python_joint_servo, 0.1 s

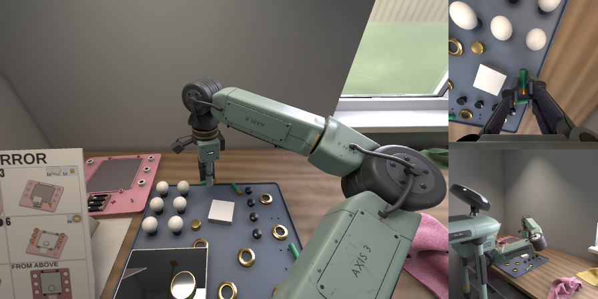R joints 55 108 -70 113 -65 100 -44, 634 45 74, 0 0 -100, 95 30 0, 13. Torso joints 495. Base. Camera 244 -1 443, 83 0 -56, 0 -100 0
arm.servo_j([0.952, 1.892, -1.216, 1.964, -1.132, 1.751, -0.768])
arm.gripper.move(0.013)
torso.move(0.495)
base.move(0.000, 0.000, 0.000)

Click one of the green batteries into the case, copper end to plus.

arm.servo_j([0.829, 1.969, -1.206, 1.901, -1.069, 1.753, -0.641])
arm.gripper.move(0.004)
